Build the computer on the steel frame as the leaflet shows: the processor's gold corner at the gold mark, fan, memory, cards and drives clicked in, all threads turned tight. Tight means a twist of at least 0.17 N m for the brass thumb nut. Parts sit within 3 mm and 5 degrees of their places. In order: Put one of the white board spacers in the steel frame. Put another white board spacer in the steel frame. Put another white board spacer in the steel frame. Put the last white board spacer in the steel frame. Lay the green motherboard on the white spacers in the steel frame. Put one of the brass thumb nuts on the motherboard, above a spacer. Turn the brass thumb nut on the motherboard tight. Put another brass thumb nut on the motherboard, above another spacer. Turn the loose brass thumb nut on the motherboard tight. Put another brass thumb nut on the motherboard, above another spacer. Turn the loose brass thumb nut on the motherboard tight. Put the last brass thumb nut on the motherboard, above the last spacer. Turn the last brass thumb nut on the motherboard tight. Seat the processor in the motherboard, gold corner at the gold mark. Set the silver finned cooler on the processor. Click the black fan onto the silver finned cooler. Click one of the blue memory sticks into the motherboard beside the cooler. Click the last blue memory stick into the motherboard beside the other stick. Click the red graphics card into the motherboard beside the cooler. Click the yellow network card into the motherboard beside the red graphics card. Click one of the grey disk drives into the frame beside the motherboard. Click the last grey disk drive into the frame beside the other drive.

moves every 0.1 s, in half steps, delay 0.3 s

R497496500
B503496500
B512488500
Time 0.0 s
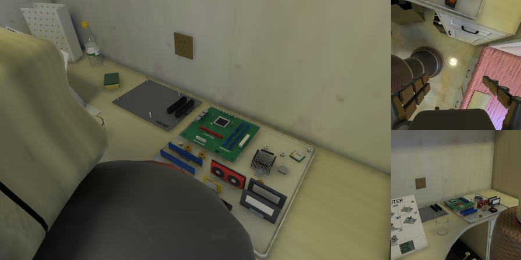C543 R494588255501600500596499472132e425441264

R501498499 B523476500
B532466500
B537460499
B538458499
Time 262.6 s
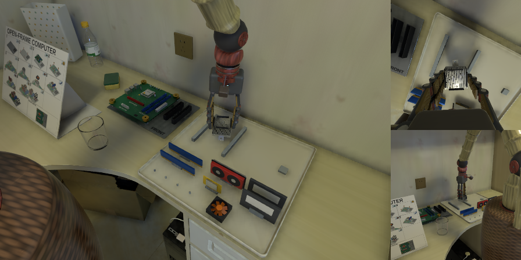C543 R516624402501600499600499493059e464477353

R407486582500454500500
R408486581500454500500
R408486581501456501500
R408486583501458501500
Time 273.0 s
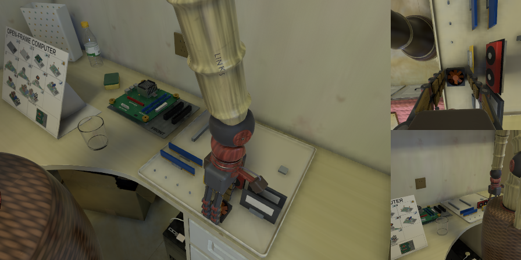C543 R515639332500600500562500579062e478473317

R497496500500500500460
R497498500500500500490
R499498499500500500490
R499496499500500500490
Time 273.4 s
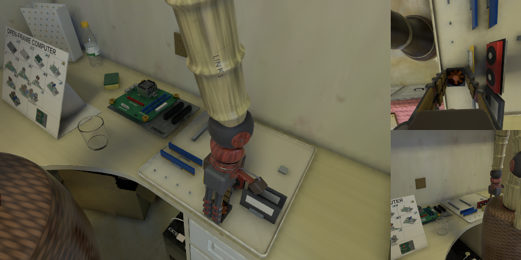C543 R515639332500600500562500579049e478473317

hold
hold
R499476499
R497452500
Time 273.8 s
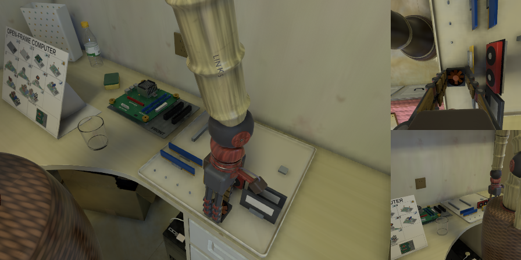C543 R515639332500600500562500579049e478473317

R496426504
R488416511
R475424544
R458448582
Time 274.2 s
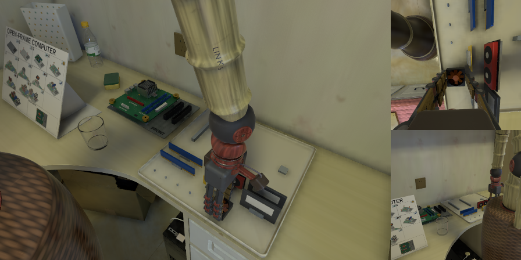C543 R515633332500600500562500579048e474467316

R445472606
R444486613
R442490612501498501500
R441492610
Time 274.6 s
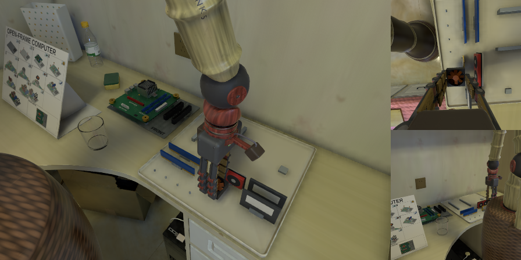C543 R509620344501600500562500579048e463459322

R439490612
R439492612
R441492613503498500500
R442492615
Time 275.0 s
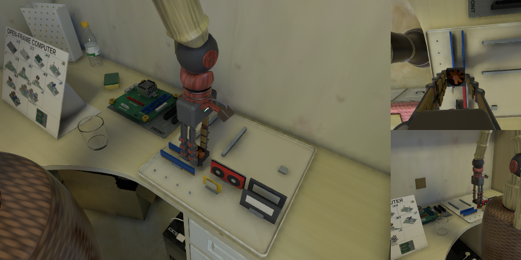C543 R497618368500600499561500579048e456459335

R442492615501498501500
R441492613
R441492613
R439492615
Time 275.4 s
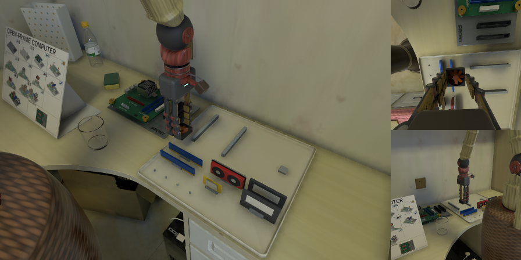C543 R485617391501600499560500580048e448461347

R441492613503498500500
R441492613
R441492613
R444492613
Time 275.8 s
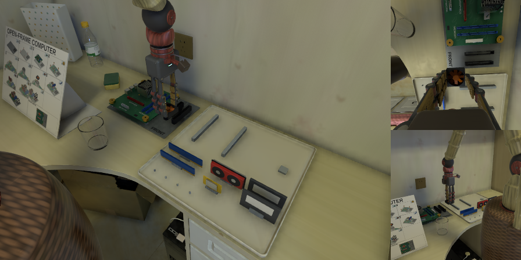C543 R473616415500600499560501580048e440466358

R444492611501498501500
R447492605
R452492595
R458494582
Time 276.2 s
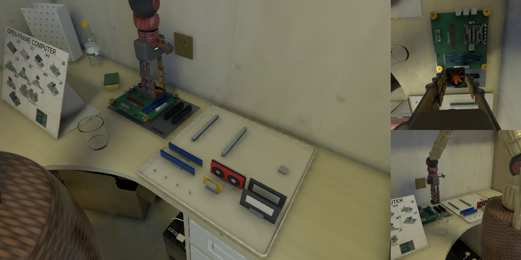C543 R461614439500600499559500581048e433473370

R467508562
R478522544
R489528524
R497524506
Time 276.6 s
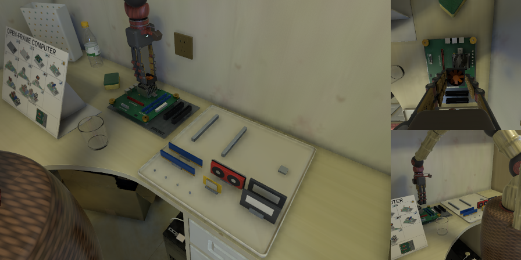C543 R451614459500600499559501581048e428482379

R500514497503500500500
hold
hold
hold
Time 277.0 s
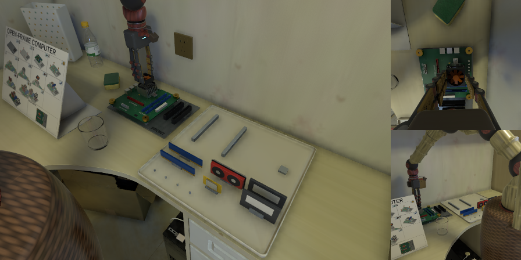C543 R448619464500600499559501581048e428486382

hold
hold
R504496496
hold
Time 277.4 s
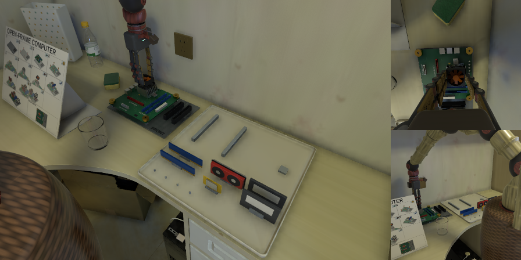C543 R448620464500600500559500581048e428487382

R503496494
R502496496
hold
hold
hold
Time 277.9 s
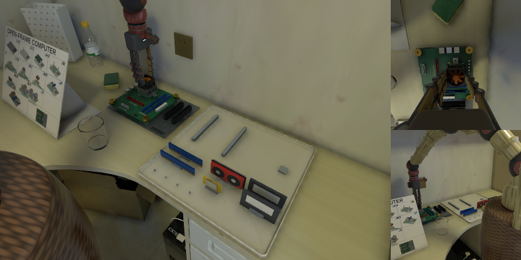C543 R449620463500600500559500581048e428486381

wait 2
R500498497
R500500497
R501504499501498501500
R501504499
R503504497
R500504497
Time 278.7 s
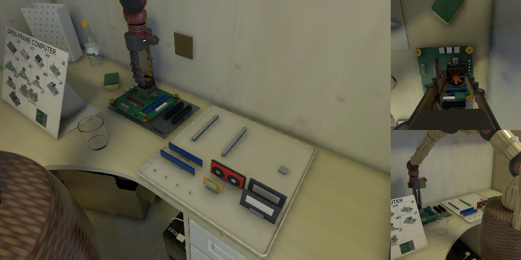C543 R449621463500600500558500581048e428487382

R500508497
R500508497
R502508496
R500510494
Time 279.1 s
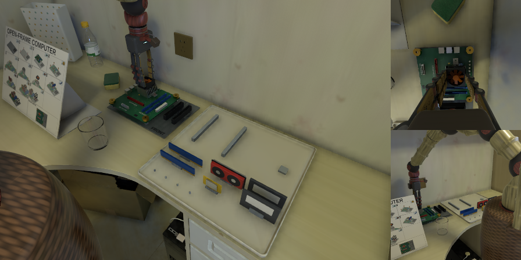C543 R449623463499600501558500581048e428488382

R500514492
R500518492
R499524490
R498528489
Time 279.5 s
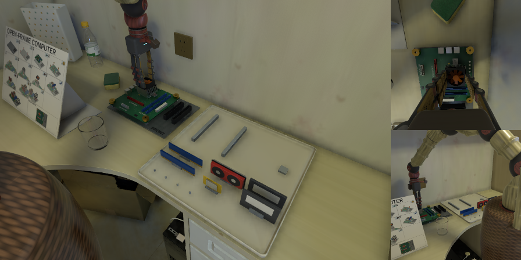C543 R449623463499600501558499581048e428489382

R499530487
hold
hold
hold
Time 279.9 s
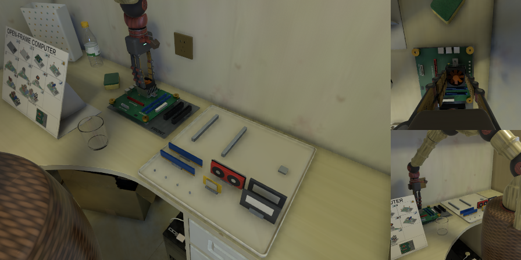C543 R449623463500600502558499581048e429489383

hold
R499518490
R500510494
R502502496
R502496496
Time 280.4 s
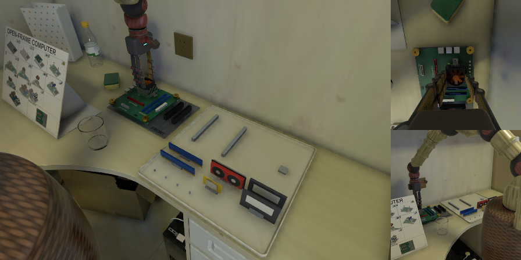C543 R449624463499600501558499581048e429490383

R502494496
hold
hold
hold
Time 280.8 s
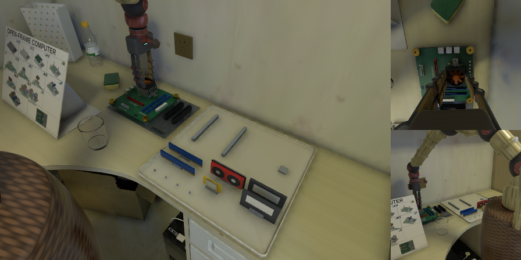C543 R449624463499600500558500581048e429489382

R500494497
R500492497
hold
hold
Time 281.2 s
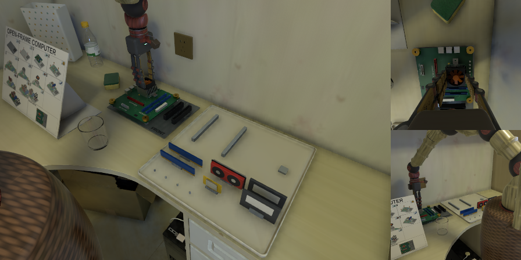C543 R449623463499600501558500581048e429489382

hold
R500496497500500500510
R500498497500500500509
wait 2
R502496496
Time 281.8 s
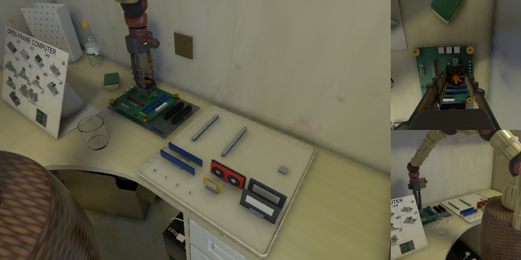C543 R449623463499600501558500581048e428488382

hold
hold
hold
hold
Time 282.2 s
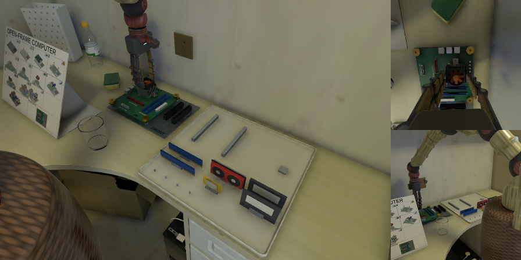C543 R449623463499600501558500581058e428488382

hold
R500498497
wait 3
R502474496
R505454490500500500460
R519448467
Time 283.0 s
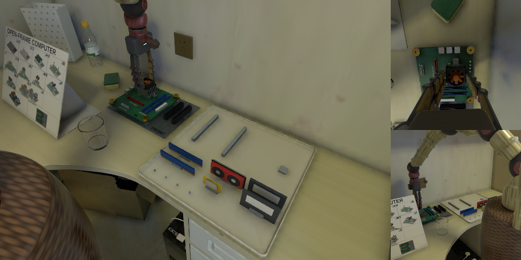C543 R449623463499600501558500581058e428488382

R533464432
R547484403
R556502387
R560512378
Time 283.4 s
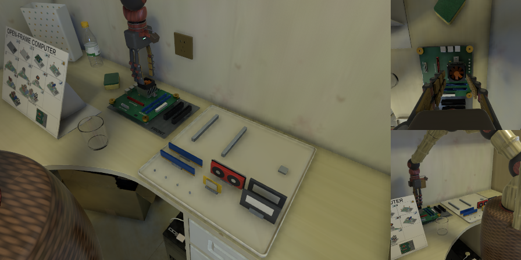C543 R451616459500600501558500581057e430480377

R558512380
R558512380
R558514380
R558514380
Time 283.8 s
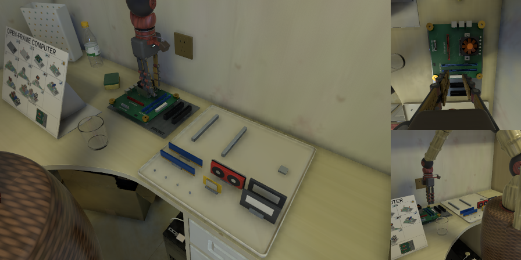C543 R463617436499600501558499581027e437471365

R558512380
R557512381
R554512384
R550510395
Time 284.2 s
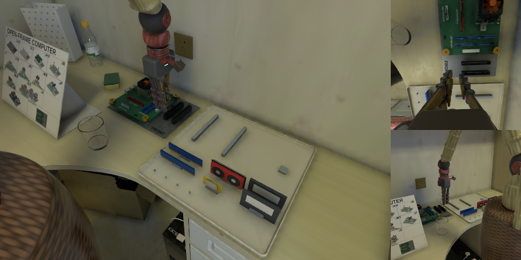C543 R475620411499600501558499581018e445466354

R545510407
R536518427
R524526446497502497500
R513530469
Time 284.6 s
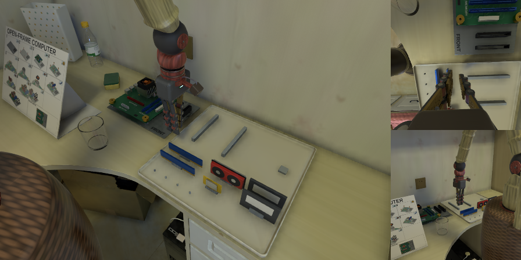C543 R486623388499600501558499581018e453464344

R505528487499500499500
R500516497
hold
hold
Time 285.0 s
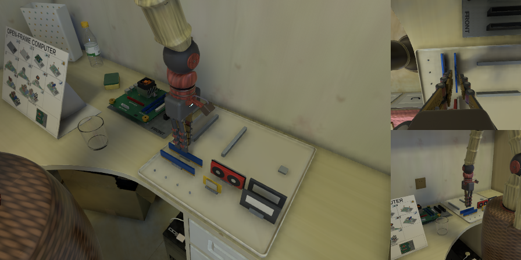C543 R491628378500600501559500581018e457467342

hold
hold
hold
R497498500
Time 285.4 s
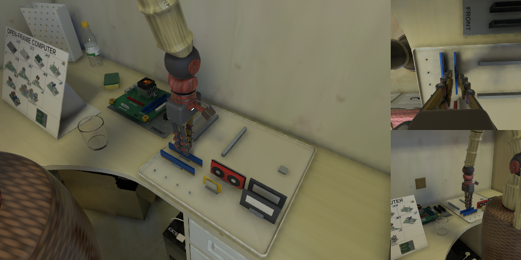C543 R491631378500600500558500581018e458469343

R496498501
hold
hold
hold
hold
